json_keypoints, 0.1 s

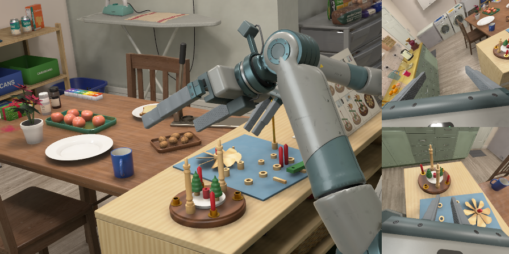R 653 -201 178, 40 58 -71, 82 -57 1, 36. L 460 554 491, 86 1 -52, -21 -91 -36, 128. Base. Camera -105 1473 876, 47 -81 -35, -88 -47 -9
{"right": {"points": [604.6, -271.1, 262.6, 630.1, -185.5, 177.7, 676.2, -217.2, 178.0]}, "left": {"points": [357.1, 552.4, 553.0, 444.6, 486.5, 464.2, 475.2, 621.0, 517.8]}, "base": [0.0, 0.0, 0.000]}

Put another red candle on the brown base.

{"right": {"points": [583.9, -330.3, 243.8, 607.7, -244.4, 158.7, 654.4, -275.4, 159.0]}, "left": {"points": [357.1, 552.2, 552.9, 444.7, 486.4, 464.1, 475.1, 620.9, 517.9]}, "base": [0.2, 0.1, 0.000]}
